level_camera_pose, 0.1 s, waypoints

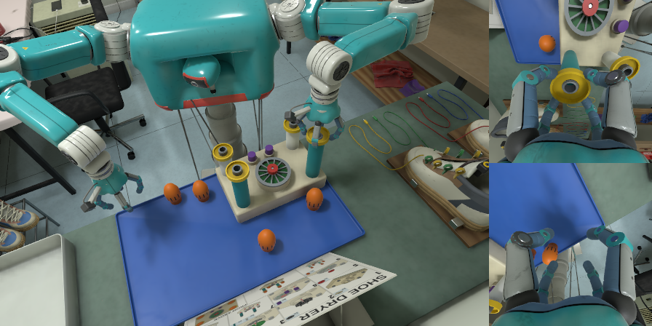R -386 667 410, 0 100 0, -55 1 84, 66, tips 0 -40 123, 40 0 123, 0 40 123, -39 0 123. L 137 593 529, 0 100 0, -94 0 34, 54, tips 0 34 123, 34 0 123, 0 -34 123, -34 0 123. Base. Camera 1631, -7 80 60, 100 9 0
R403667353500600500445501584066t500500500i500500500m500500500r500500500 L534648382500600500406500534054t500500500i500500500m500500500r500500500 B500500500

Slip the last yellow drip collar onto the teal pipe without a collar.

R404667353500600500445500584067i499500500 L534651382499600500406499535040t500492498i486500496m500513497r514500496 B500500501
